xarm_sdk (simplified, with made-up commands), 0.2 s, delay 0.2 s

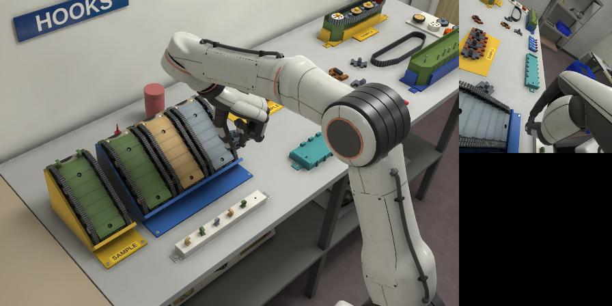R 545 -254 949, -1 3 -100, -60 -80 -2, 1, tips 21 48 177, 23 80 178, 9 62 103, -14 57 92, -30 55 83. Camera 83 585 1773, 37 -65 -67, -84 -54 6
arm.set_servo_cartesian([545.2, -254.2, 949.1, -178.9, 1.3, -36.7])
arm.set_gripper_position(9)
arm.move_thumb(21.2, 48.5, 176.7)
arm.move_index(22.7, 80.3, 178.1)
arm.move_middle(8.9, 62.2, 103.3)
arm.move_ring(-13.7, 56.9, 91.6)
arm.move_little(-30.4, 55.5, 82.9)

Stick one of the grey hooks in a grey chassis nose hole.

arm.set_servo_cartesian([583.4, -271.2, 969.9, -176.7, 0.5, -4.2])
arm.set_gripper_position(0)
arm.move_thumb(21.0, 49.5, 175.9)
arm.move_index(22.4, 79.4, 177.7)
arm.move_middle(8.9, 62.2, 102.3)
arm.move_ring(-13.7, 57.0, 91.3)
arm.move_little(-30.1, 55.5, 82.9)
